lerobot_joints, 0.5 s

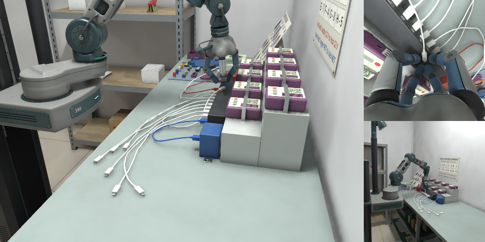R joints -60 46 30 91 -10 51 -78, 578 294 918, 10 14 -99, -19 97 12, 18, tips 0 -26 157, 26 0 157, 0 11 157, -11 0 158. Torso joints 571. Base. Camera 743 -795 1276, -26 86 -44, 96 28 -1
{"j1.pos": -60.0, "j2.pos": 46.4, "j3.pos": 29.9, "j4.pos": 91.4, "j5.pos": -10.4, "j6.pos": 50.8, "j7.pos": -78.4, "grip.pos": 11, "thumb_x.pos": 0.0, "thumb_y.pos": -26.4, "thumb_z.pos": 157.3, "index_x.pos": 26.4, "index_y.pos": 0.0, "index_z.pos": 157.4, "middle_x.pos": 0.0, "middle_y.pos": 10.9, "middle_z.pos": 157.4, "ring_x.pos": -10.8, "ring_y.pos": 0.0, "ring_z.pos": 157.7, "t1.pos": 571.5, "forward.pos": 0.0, "left.pos": 0.0, "turn_left.pos": 0.0}

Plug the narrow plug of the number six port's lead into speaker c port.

{"j1.pos": -59.8, "j2.pos": 45.7, "j3.pos": 32.1, "j4.pos": 91.9, "j5.pos": -9.5, "j6.pos": 48.7, "j7.pos": -80.7, "grip.pos": 10, "thumb_x.pos": 0.0, "thumb_y.pos": -26.4, "thumb_z.pos": 157.2, "index_x.pos": 26.0, "index_y.pos": 0.0, "index_z.pos": 157.3, "middle_x.pos": 0.0, "middle_y.pos": 7.8, "middle_z.pos": 155.8, "ring_x.pos": -7.9, "ring_y.pos": 0.0, "ring_z.pos": 156.6, "t1.pos": 571.5, "forward.pos": 0.0, "left.pos": 0.0, "turn_left.pos": 0.0}
